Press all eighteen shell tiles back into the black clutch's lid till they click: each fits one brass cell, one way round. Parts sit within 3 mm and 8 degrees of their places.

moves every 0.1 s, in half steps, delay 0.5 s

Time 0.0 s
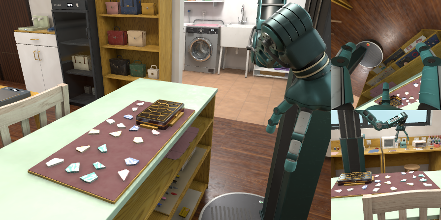C522 R572565369500600500401500513148t500416653i573542653m427542653e572526432

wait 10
R500502500t500506500i495497500m505497500
R500504500t500512500i490494500m510494500
Rt500511500i490494500m510494500
Rt500509500i491495500m509495500
Rt500506500i491495500m509495500
Rt500505500i491495500m509495500
Rt500505500i491495500m509495500
Rt500507500i491495500m509495500
Rt500508500i491495500m509495500
Rt500508500i490494500m510494500
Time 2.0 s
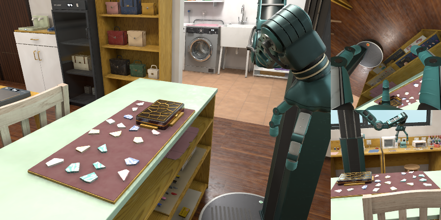C522 R572565369500600500401500513123t500430653i560535653m440535653e572526432

Rt500508499i490494499m510494499
R497500501t500508500i490494495m510494495 B500500501
R494500501500502500500t500508500i490494490m510494490 B500500504
R493500503t500509500i489494485m511494485 B500500509
R492500504500502500500t500512494i494496491m506496491 B500500513
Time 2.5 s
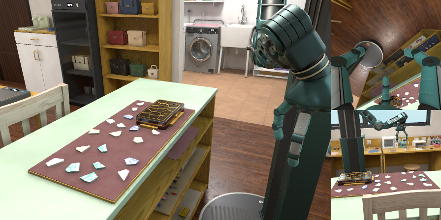C522 R572565369500600500401500513095t500440653i547527653m453527653e572526432

R489500505500502500500t500512490i497498494m503498494 B500500516
R484500506500504500500t500511487i498499498m502499498 B500500518
R478500507500506500500t500510493i497498497m503498497 B500500520
R474500506500506500500t500511499i488493493m512493493 B500500521
R473500508500506500500t500498501i500500499m500500499 B500500520
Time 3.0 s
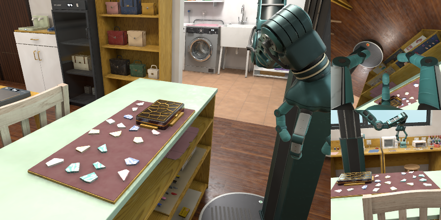C522 R573565368500600500401500513060t500453652i530517640m470517640e573526431

R473500508500506500500t500499496 B500500518
R473500508500508500500t500498496i506503503m494503503 B500500515
R473500508500506500500 B500500512
R476500508500506500500t500500499 B500500508
R481500507t500500499
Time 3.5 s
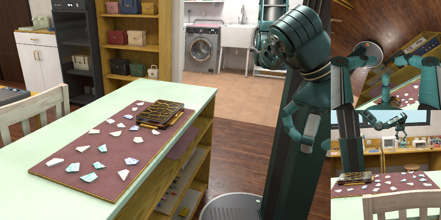C522 R576565367500600500400500510036t500471641i522513634m478513634e574527430

R485500504500504500500
R488498504
R493498503
R497500501
hold
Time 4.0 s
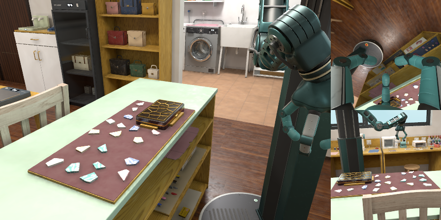C522 R574565368500600500401500511045t500469637i527515636m473515636e573528431

R500500500500502500500
hold
hold
R498494506482500502500
R494488515462502506500
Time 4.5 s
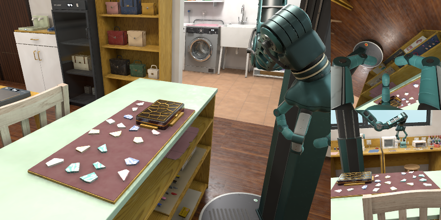C522 R572565369500600500401500513045t500469637i527515636m473515636e572528431

R475484551457512507500
R456482583461520505500
R445490603472526503500
R440500607483528503500
R438510606491528503500
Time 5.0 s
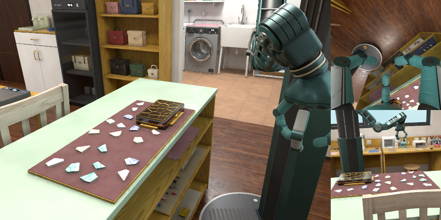C522 R572564369499600490401500514045t500469637i527515636m473515636e573530434

R442514603492528504500
R441516605494528506500
R440518607496528507500
R440520607497528508500
R441522605499530509500
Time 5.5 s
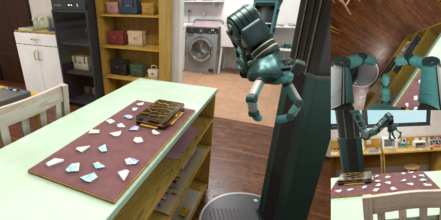C522 R557562395488592463407502536045t500469637i527515636m473515636e577547468

R441524602502530511500
R441526602505530511500
R441528602505530511500
R441528602507530512500
R441530602509530508500
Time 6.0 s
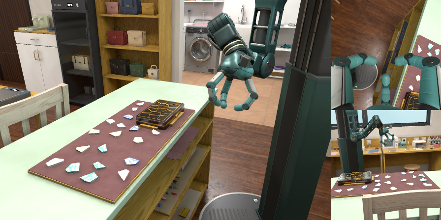C522 R541566424473589463419500559045t500469637i527515636m473515636e590549486

R441534602511530505500
R440536599512530503500
R440540599513530499500
R441546598512530493500
R444550593511528488500
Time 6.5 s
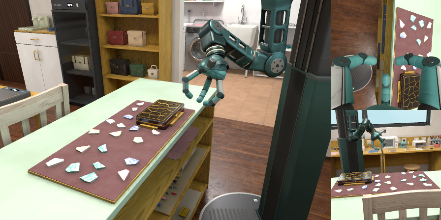C522 R524573453456587476439491579045t500469637i527515636m473515636e599549487

R460548567507520486500
R476542539503510488500
R490524518502504494500
hold
R500500500
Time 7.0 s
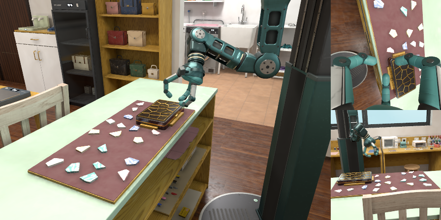C522 R509585480456590496461485591045t500469637i527515636m473515636e590549485

hold
hold
B500500505
B500500513
B500500524
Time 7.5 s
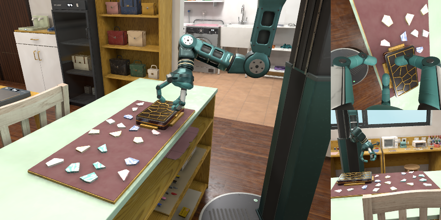C522 R506590485461592499465486592045t500469637i527515636m473515636e585549486

B500500533
B500500541
B500500549
B500500556
R501500498 B500500562
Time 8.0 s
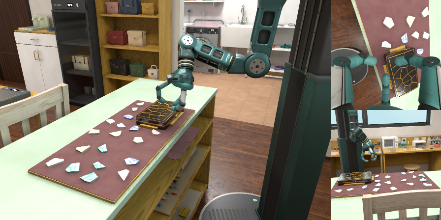C522 R506590481461592498461486591045t500469637i527515636m473515636e585549486

B500500568
B500500573
B500500576
B500500578
B500500580
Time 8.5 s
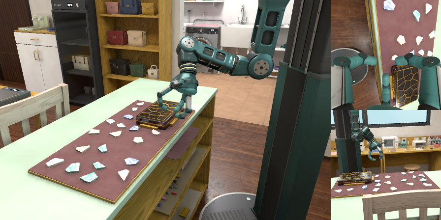C522 R509590461462592490444486582045t500469637i527515636m473515636e585549481

B500500581
B500500579
B500500577
B500500574
B500500569
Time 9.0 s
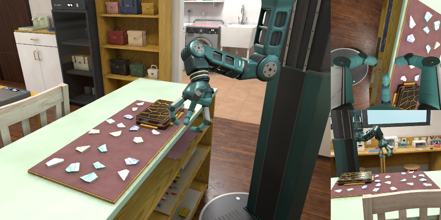C522 R520590433466592480423486562045t500469637i527515636m473515636e588549474

B500500564
B500500558
B500500550
B500500543
B500500534
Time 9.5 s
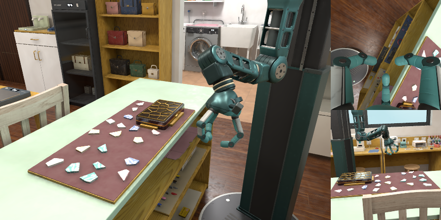C522 R539590410474592471409486538045t500469637i527515636m473515636e592549469

B500500525
R497500501 B500500516
hold
B506500501
B518500499
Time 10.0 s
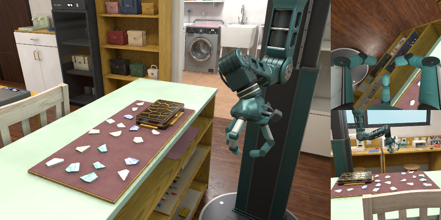C522 R554590399479592467403486520045t500469637i527515636m473515636e595549466

B532500499
B544500499
B553500499
B559500499
B561500499
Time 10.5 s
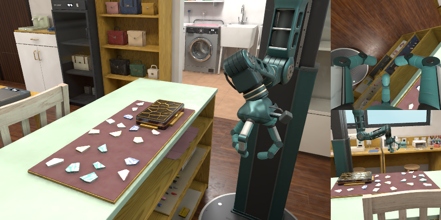C522 R555590395480592466403485517045t500469637i527515636m473515636e594549463

B559500499
B553500499
B545500499
B535500500
B522500500
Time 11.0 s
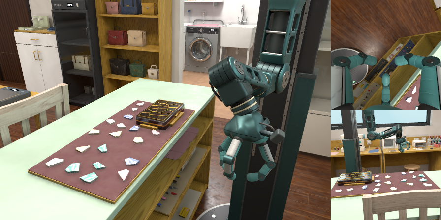C522 R539591369480592466403486518045t500469637i527515636m473515636e579549438

hold
B500500496
B499500489
B500500482
B500500475
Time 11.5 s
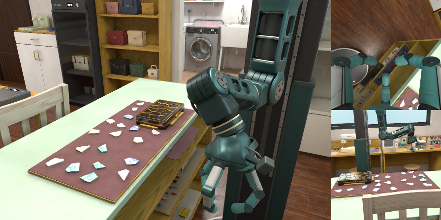C522 R527591350481592467403486518045t500469637i527515636m473515636e567549419

R495502497 B500500468
B500500461
R501498503500502500500 B500500455
B500500449
B500500444
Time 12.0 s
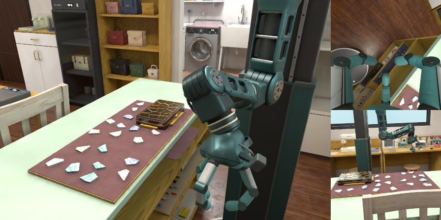C522 R524590353479592467404486523045t500469637i527515636m473515636e567549419

B500500439
B500500435
B500500430
B500500426
B500500424
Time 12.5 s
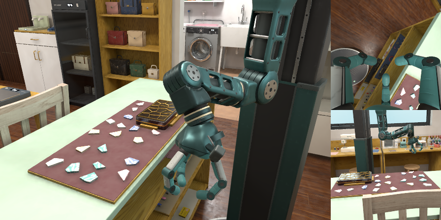C522 R509590365473592472410486540045t500469637i527515636m473515636e563549422

R499500502 B500500421
B500500419
B500500418
B500500417
B500500416
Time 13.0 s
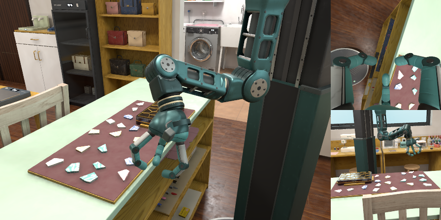C522 R493590385467592479422486561045t500469637i527515636m473515636e560549426

B500500417
B500500418
B500500420
B500500422
B500500426
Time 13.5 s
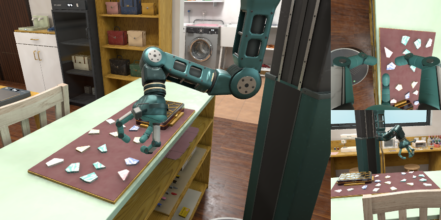C522 R480590418462592492447486584045t500469637i527515636m473515636e557549435

B500500430
B500500434
B500500438
B500500443
B500500448
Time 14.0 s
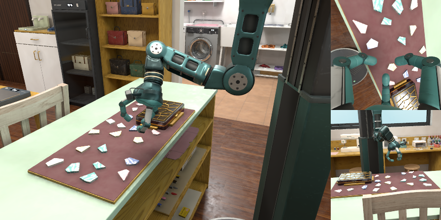C522 R478590449461592503475486596045t500469637i527515636m473515636e557549442

B500500455
R499500497 B500500461
B500500467
B500500474
B500500481
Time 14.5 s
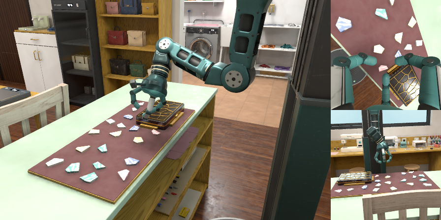C522 R483590472463592512497486599045t500469637i527515636m473515636e558549447

B500500488
hold
hold
hold
R490488483503494499500 B500500500
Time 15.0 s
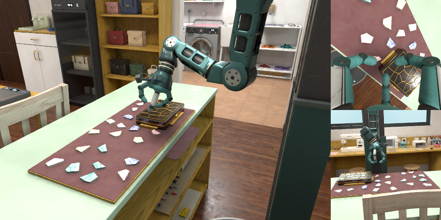C522 R488590483465592517509486599045t500469637i527515636m473515636e560549450

R478480461503486499500
R462486438501478498500
R452498424498474496500
R460510437494476494500
R475518462493484493500
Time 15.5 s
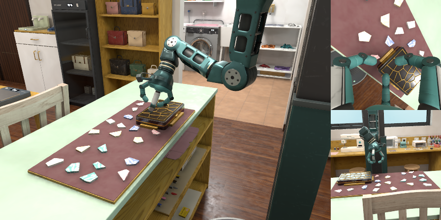C522 R487589482465592517508485599045t500469637i527515636m473515636e559549450

R488512482496492495500
hold
hold
hold
hold
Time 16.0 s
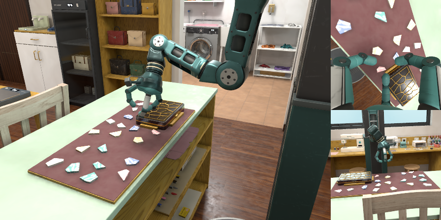C522 R478590466466594508488487598045t500469637i527515636m473515636e553549452

hold
R498522499498500489500
R496548499494498477500
R491566499492498466500
R491578499491500456500
R496572499493500464500
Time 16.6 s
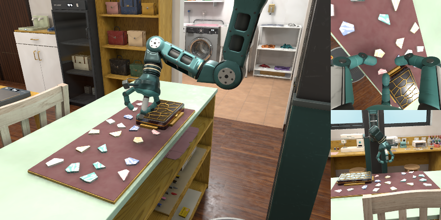C522 R477590466467594508487487598045t500469637i527515636m473515636e553549452

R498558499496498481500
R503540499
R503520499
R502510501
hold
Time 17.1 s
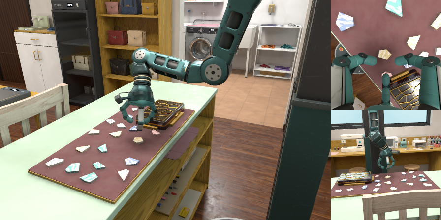C522 R477606465495600501484498599045t500469637i527515636m473515636e537545458

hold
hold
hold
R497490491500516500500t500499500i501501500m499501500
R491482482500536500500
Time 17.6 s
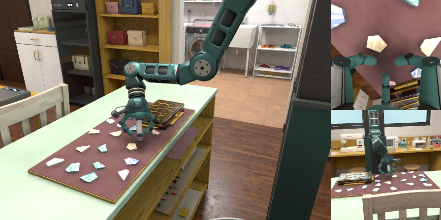C522 R477614465500600500483500599045t500469637i527515636m473515636e534544459

R486484471500554500500
R483488464500568500500
R482494459500574500500
R484500460499574502500
R487508469499558502500
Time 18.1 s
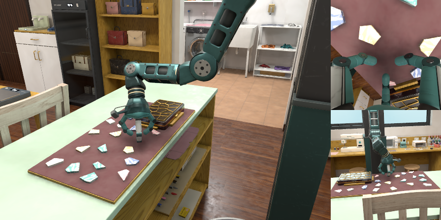C522 R476613464500600500492500600046t500468637i527516636m473516636e536544457

R491514482499538502500
R496516492499518502500
R499514497
R500508500500500500500
R500502500
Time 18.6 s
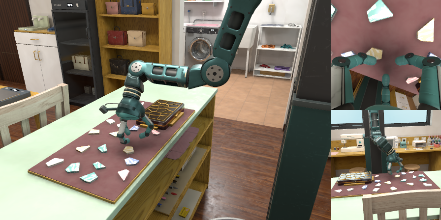C522 R472611454501600500553500585048t500468637i528516636m472516636e544547452

hold
hold
hold
R497492486
R492486476
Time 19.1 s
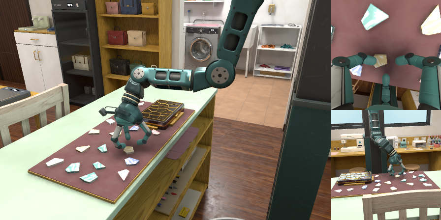C522 R471614452500600500563500577048t500468637i528516636m472516636e545547451

R493494481
R497506493
hold
hold
R500500500
hold
